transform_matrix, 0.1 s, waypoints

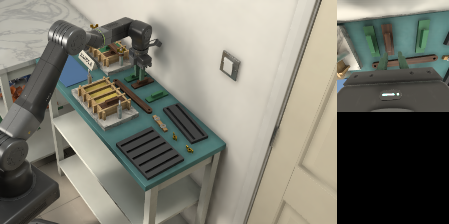R 745 -31 68, 0 0 -100, -29 -96 0, 28. Base. Camera -471 -981 1234, 63 40 -66, 59 -80 7
matrix: 0.955 -0.295 -0.005 0.745 -0.295 -0.955 -0.003 -0.031 -0.004 0.005 -1.000 0.068; gripper: 0.028
base: 0.000 0.000 0.000

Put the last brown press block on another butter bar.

matrix: 0.958 -0.288 -0.001 0.773 -0.288 -0.958 -0.002 -0.027 0.000 0.002 -1.000 0.062
